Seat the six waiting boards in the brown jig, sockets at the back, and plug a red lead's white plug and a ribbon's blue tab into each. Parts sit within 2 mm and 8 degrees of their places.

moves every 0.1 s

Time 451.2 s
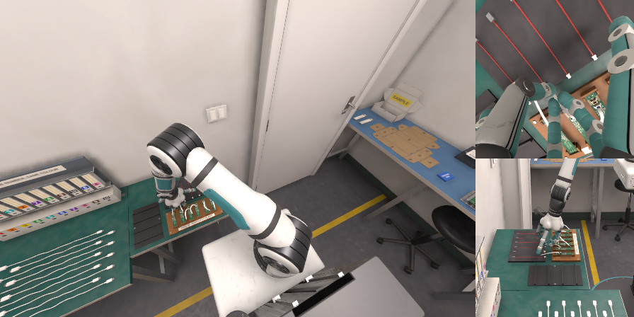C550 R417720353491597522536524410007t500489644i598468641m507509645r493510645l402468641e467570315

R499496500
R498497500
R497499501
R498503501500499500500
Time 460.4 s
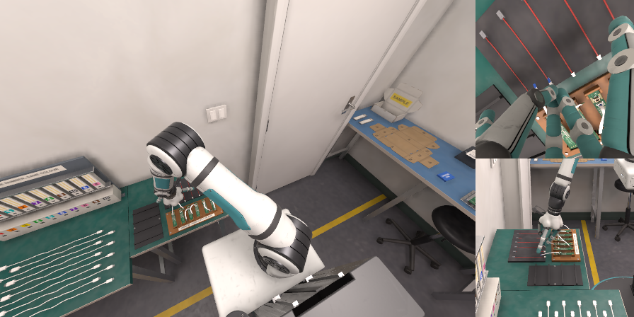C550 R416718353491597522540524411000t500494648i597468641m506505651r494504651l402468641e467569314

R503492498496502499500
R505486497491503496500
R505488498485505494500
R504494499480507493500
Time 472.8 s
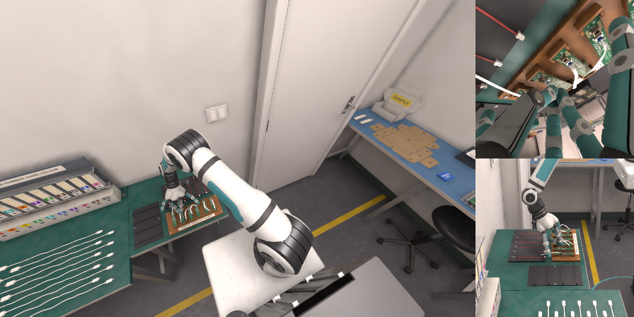C550 R422719339512586450520448417000t500495648i597468641m506504651r494504651l402468641e466588329

R501501499504492501500
R500501500504491502500
R500500499504491502500
R500499499504492502500
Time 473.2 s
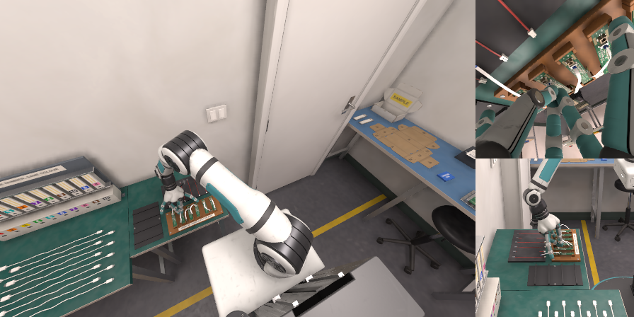C550 R422720339517589457532454418000t500495648i597468641m506505651r494504651l402468641e465586327

R500499500503495501500
hold
hold
hold
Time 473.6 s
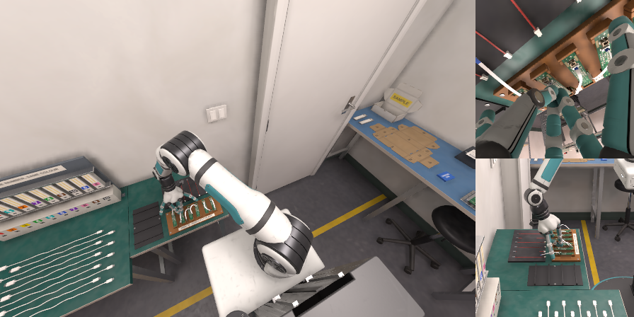C550 R422720339518590460536456418000t500495648i597468641m506505651r494504651l402468641e465586326

hold
hold
hold
hold
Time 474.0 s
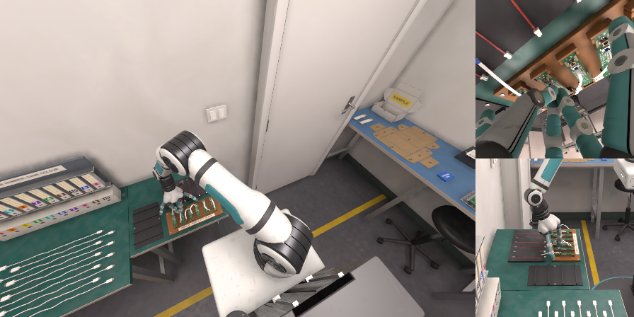C550 R422720339518590460536456418000t500495648i597468641m506505651r494505651l402468641e465586326

hold
hold
hold
hold
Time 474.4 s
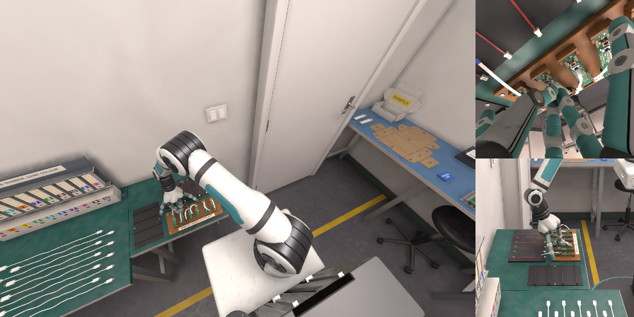C550 R422720339518590460536456418000t500495648i597468641m506505651r494505651l402468641e465586326

hold
hold
R501501500
R501503499
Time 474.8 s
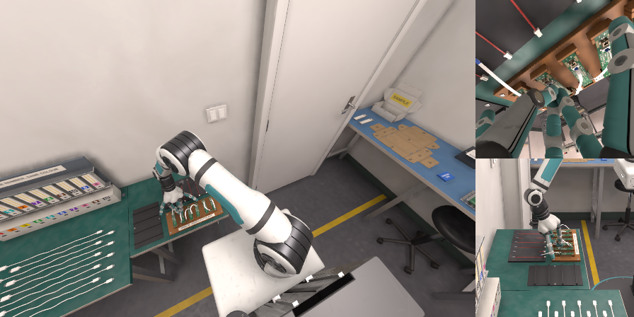C550 R422720340518590460536456418000t500495648i597468641m506505651r494505651l402468641e464586326

R501504499
R501505500
R501505500
R502506499
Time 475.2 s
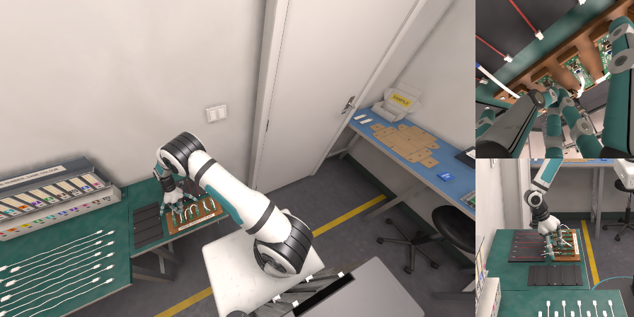C550 R422722340518590460536456418000t500498646i597468641m506506651r494506651l402468641e464587326

hold
Rt500504498
hold
hold
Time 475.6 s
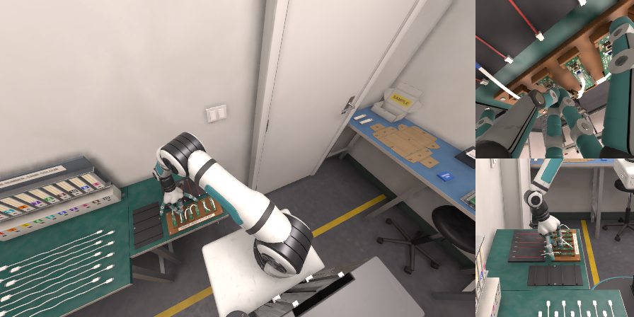C550 R421722340518590460536456418000t500499646i598469641m506506651r494506651l402468641e464588326

hold
R502501498
R502498498
R502496498
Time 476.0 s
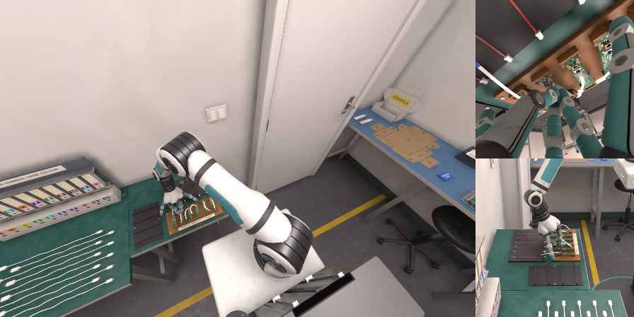C550 R422721340518590460536456418000t500498647i598468641m506506651r494506651l402468641e464587326

R503494497
R504494495
R504496493
R503498494502500501500t500501498i504499497m495496497r505496497l496499498
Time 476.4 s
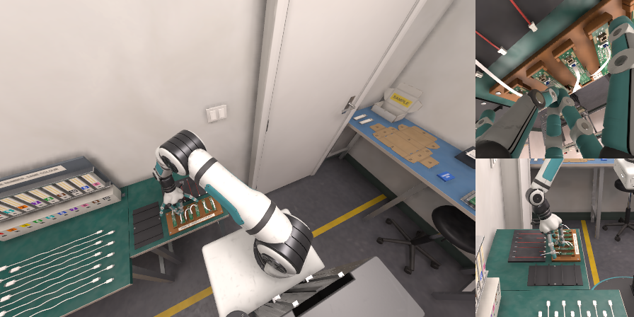C550 R423720338518590460536456418000t500497647i597468641m506505651r494505651l402468641e465584325

R503497496505500503500t500491499i511497492m501504498r499504498l490497493
R503497497506500503500t500486499i512496491m505510497r495510497l488496491
R503497497506500502500t500495501i511497492m499502498r502502497l489496491
R501498498504500502500t500500501i507498494m499502496r502501497
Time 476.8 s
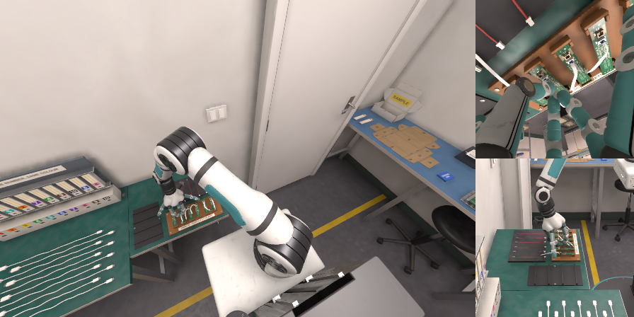C550 R423719337515593467538464415009t500486646i609464632m507509648r492509648l390464632e466579322

Rt500501500m500502498r500501498
Rt500495499m503505498r497505499
Rt500491500m505508500r495508500
Rt500489500m506509500r494509500
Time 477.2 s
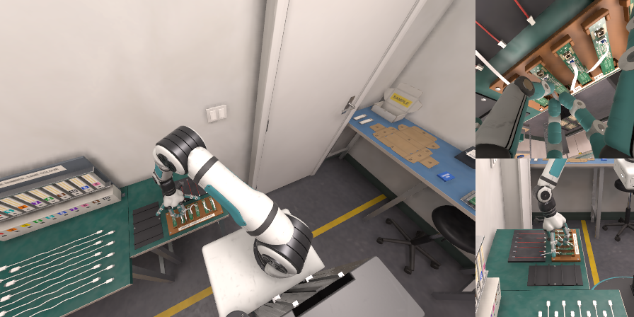C550 R423719336514594469538466414015t500484646i613463629m509512646r491512646l387463629e466578322

Rm505507501
Rt500494501r497504501
Rt500498501
hold
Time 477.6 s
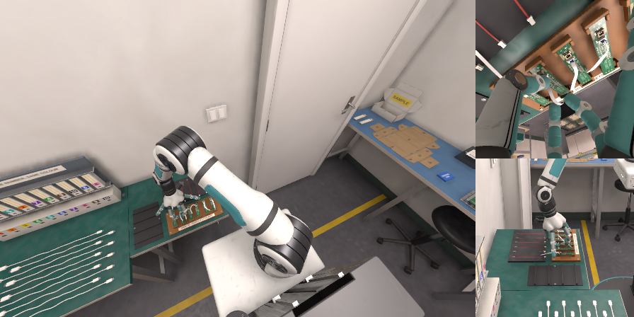C550 R423719336514594469538466414031t500476647i613463629m514519647r486519647l387463629e466578322

hold
R502498498502500501500
R502496497505500502500
R503495497506500503500
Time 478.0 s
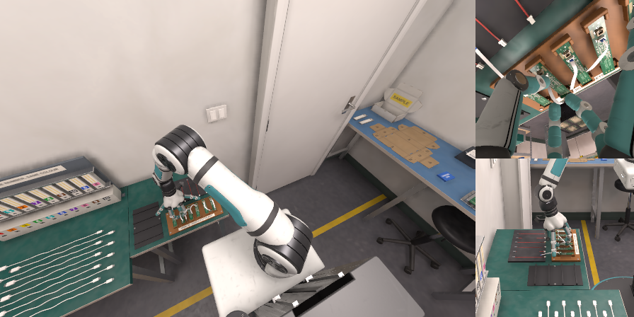C550 R423719336512595472538469413032t500476647i613463629m514519647r486519647l387463629e466576320

R502495498506500503500
R502491498506500503500
R501487498506500503500
R501486499506500502500
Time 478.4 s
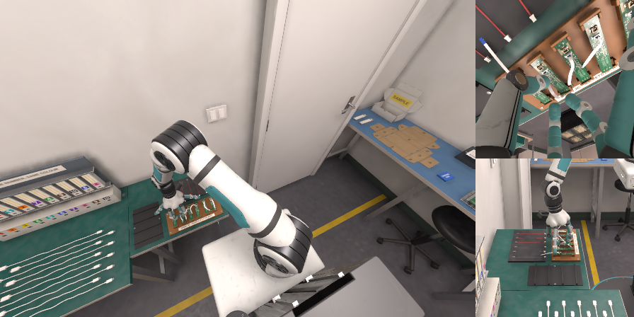C550 R423715336508598481540479411032t500476647i613463629m514519647r486519647l387463629e468570317

R498487502508501503500t500503500m499498500r502498500
R486493513514503505500t500506500m497496500r503495500
R474499522519504507500t500503499m499498499r501498499
R470503524520505508500t500506497i496501503m497496498r503496498l502501502
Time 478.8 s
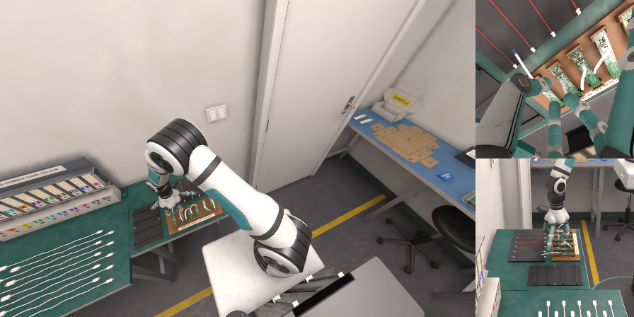C550 R417712342501600501537500407024t500480647i613463629m512517647r488516647l387463629e468566313

R471505524519505508500t500502500i500500501m499498500r501499500l500500499
R478510517514504506500t500503499i499500501m499498499r502498499l501500500
R488516509508502503500t500503499i497501503m499498499r502498499l503501503
R496513504t500499501i501500499m500500501r500500501l498500499
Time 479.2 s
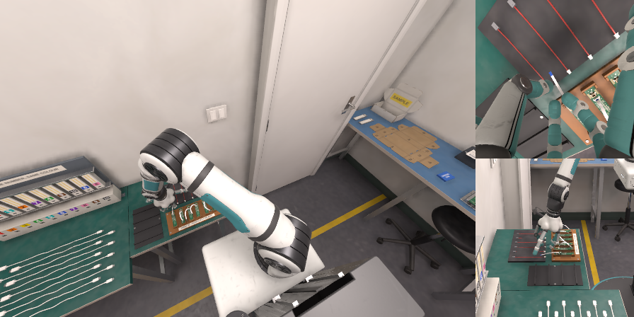C550 R407717350493597521531522407018t500484645i611464631m510514645r490514646l389464630e464572311

R500505501502500501500t500498501
R501500500r499501501
hold
hold
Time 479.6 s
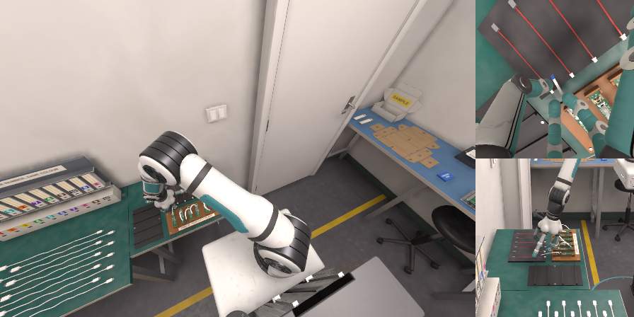C550 R406719350492597523531524408020t500482646i612464629m511515647r489515647l387464629e463573311

R502503499
R502509499
R502512498
R502513498
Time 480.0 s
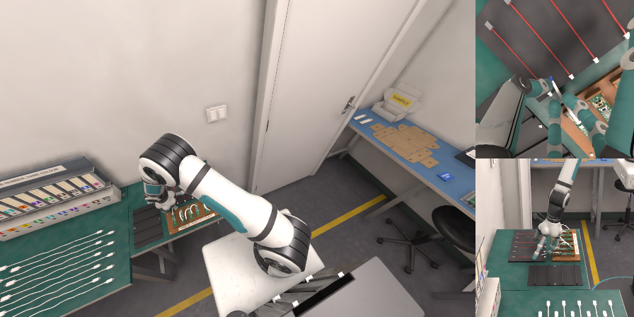C550 R407722350493597523531524408020t500482646i612464629m511515647r489515647l387464629e461576312

R502512498
R501509499
R501505499
hold
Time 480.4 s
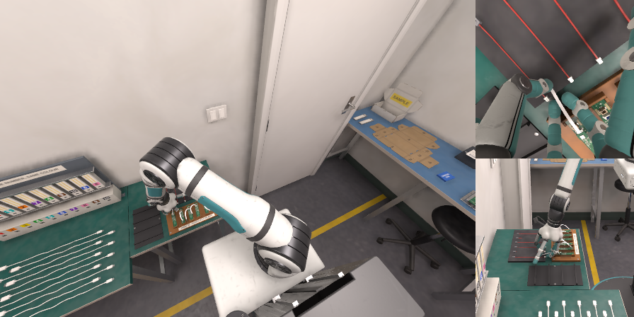C550 R407727350493597523531524408020t500482646i612464629m511515647r489514647l387464629e460579312

hold
R502499500t500502500m498498500r502498500
Rt500501500m499499500r501499500
Rt500504498i498501502m498496498r503497498l502500501
Rt500504498i496501504m497496498r503497498l504501504
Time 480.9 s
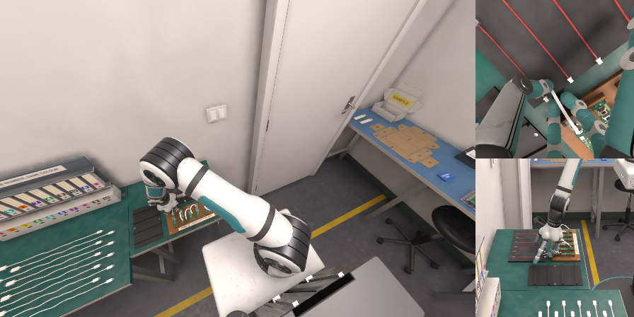C550 R407727350493597523531524408016t500484646i612464629m509513647r490513646l388464630e460579312

Ri495501505l506501505
Ri494502505l506502505
Ri494502505l506502505
Rl505502504
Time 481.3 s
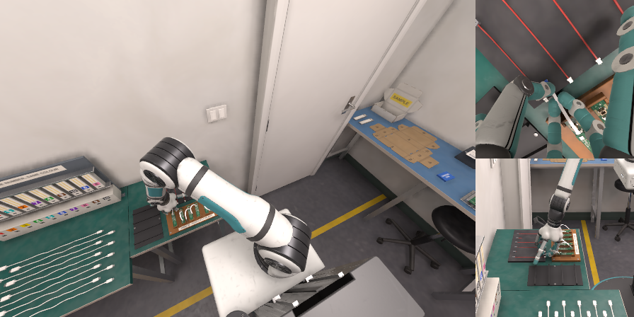C550 R407727350493597523531524408010t500487644i606465635m507510645r492510645l394465635e460579312

Rt500498502i507498494m501502501r500501501l493498493
Rm501501501l492497493
Rt500501499i502499498m499499499r501499499l496499497
Rt500503498i496501503m498498499r502498499l504501504
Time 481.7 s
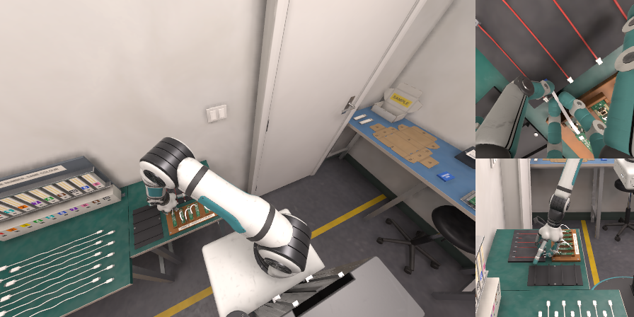C550 R407727350493597523531524408011t500486646i611464631m508510646r492511646l389464631e460579312

R501498499i494502505l506502505
R501495499t500501500i494502505
R501491500i494502505
R501490500l504501503
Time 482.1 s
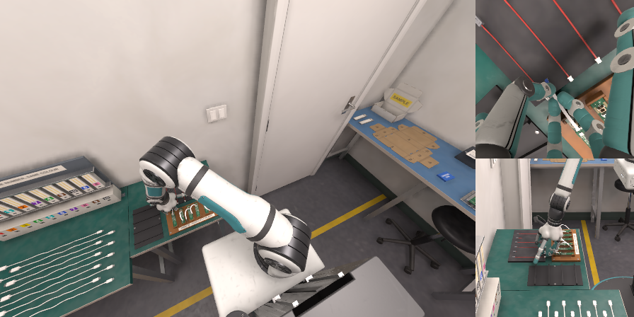C550 R407725350492597523531524408007t500488644i603466637m507509645r493509645l395466636e460578312

R502492499i498501501m499499500l505502503
R502494499i500500499
R501494499i500500499l503501502
R501495499t500501500i497501502l502501502
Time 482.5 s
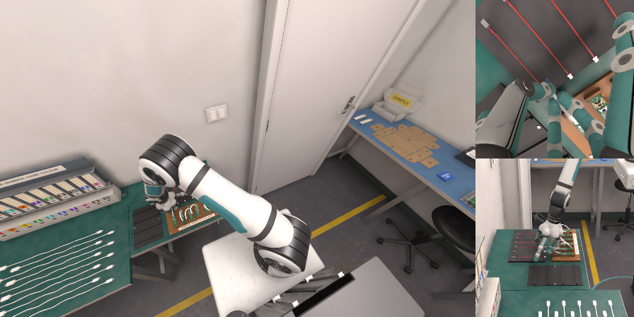C550 R407723350492597523531524408007t500488645i601467638m507509645r493509645l400468639e461576311

R502496499
R502496498m499499499
R501495499r501499500l500500499
R501494499
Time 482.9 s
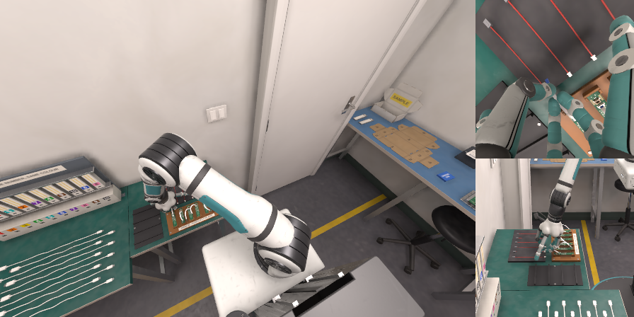C550 R407721349493597523531524408006t500489645i598468641m506508645r493509645l402469641e462574311

R501493499l500500499
R501492499
R501493500l501500501
hold
